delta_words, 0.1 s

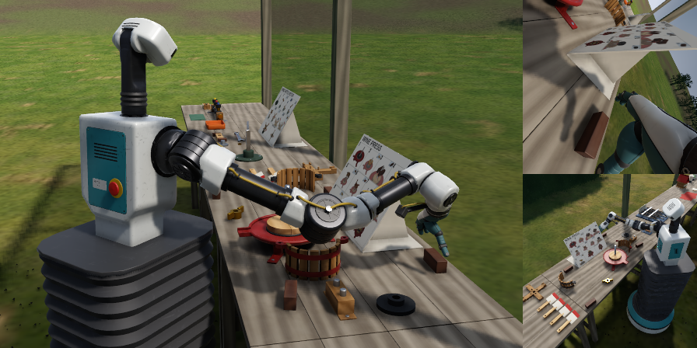R 469 619 1432, 30 95 3, -11 0 99, 96, tips 15 -32 111, 21 125 111, 4 126 113, -13 126 109, -29 121 88. Base. Camera 684, 0 28 96, 100 1 0

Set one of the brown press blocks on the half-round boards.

R down 9 tipaway 0t500500500i500500500m500500499r500499500l500500500 B500500500
